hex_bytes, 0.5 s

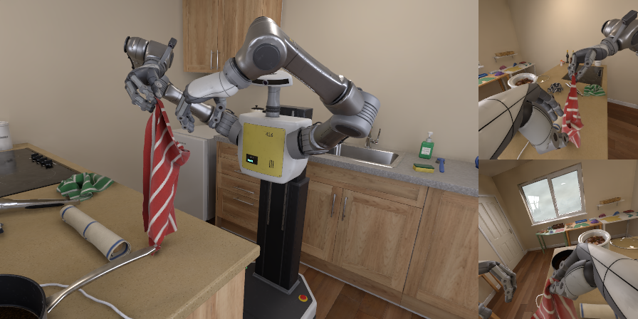R -222 74 756, 50 67 -55, -74 0 -67, 0, tips 17 42 136, 26 55 136, 7 54 136, -11 51 131. L -86 108 676, -12 85 51, 99 6 13, 32, tips 15 -26 134, 25 -75 135, 6 -75 135, -11 -75 131. Base. Camera 1400, 1 28 96, 100 -4 0

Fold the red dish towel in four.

7DE7F17A681D7187E1FEB80080080080080080080080080080080080079F8917DC8558AC75C97F7F38408008007C68038007C18007FF7AF801800800800
